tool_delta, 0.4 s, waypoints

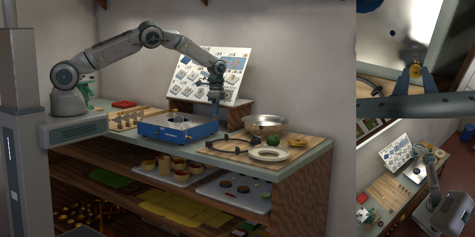R 172 413 1801, -1 100 0, 34 0 94, 23. Base. Camera 508, 0 23 97, 100 0 0

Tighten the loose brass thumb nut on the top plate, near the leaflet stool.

R500499500500500604477 B500500500
